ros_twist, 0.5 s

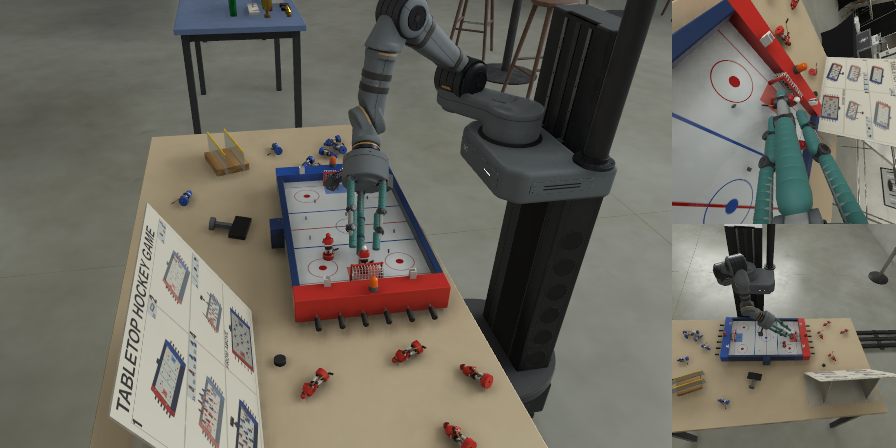R 485 256 79, 19 81 -56, -5 58 81, 40. Base. Camera 723 1150 739, -16 -82 -55, -98 19 1

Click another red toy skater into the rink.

twist: {linear: {x: -0.037, y: 0.033, z: 0.089}, angular: {x: -0.17, y: -0.41, z: 0.24}}
gripper: {position: 0.036}
cmd_vel: {linear: {x: 0.000, y: 0.000}, angular: {z: 0.000}}
